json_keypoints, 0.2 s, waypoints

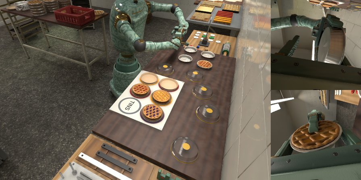R 544 2 167, -6 100 1, 7 1 -100, 107. L 518 0 166, 1 -100 0, 100 1 6, 85. Base. Camera 845 -1463 790, -34 67 -66, 89 45 0
{"right": {"points": [551.5, -117.8, 166.0, 539.4, 1.1, 230.1, 548.2, 2.7, 103.7]}, "left": {"points": [516.4, 120.0, 165.8, 569.9, 0.5, 168.8, 465.5, -0.6, 162.6]}, "base": [0.0, 0.0, 0.000]}

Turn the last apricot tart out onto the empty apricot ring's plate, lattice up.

{"right": {"points": [550.1, -117.8, 164.0, 560.5, 1.1, 228.0, 524.1, 2.7, 108.0]}, "left": {"points": [519.7, 119.5, 177.2, 569.6, -0.4, 161.0, 470.1, -0.5, 193.1]}, "base": [0.1, 0.0, 0.000]}
